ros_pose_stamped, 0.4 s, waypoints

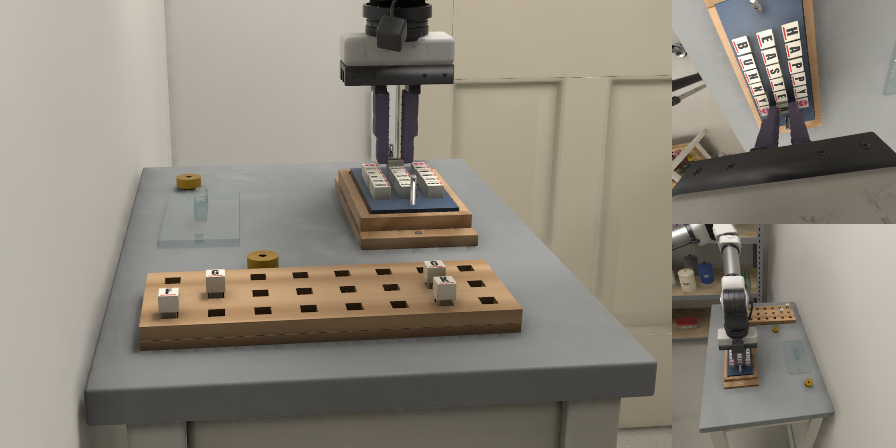R 504 -356 917, 0 0 -100, 93 -36 0, 15. Base. Camera 1052 552 1168, -44 -84 -30, -88 47 0
pose: {position: {x: 0.5043, y: -0.3563, z: 0.9167}, orientation: {x: 0.826, y: 0.564, z: -0.001, w: 0.001}}
gripper: {position: 0.0150}
base: {forward: 0.0000, left: 0.0000, turn_left: 0.000}

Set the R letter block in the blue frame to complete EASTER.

pose: {position: {x: 0.5043, y: -0.3560, z: 0.9147}, orientation: {x: 0.825, y: 0.564, z: -0.001, w: 0.001}}
gripper: {position: 0.0300}
base: {forward: -0.0003, left: 0.0000, turn_left: 0.000}
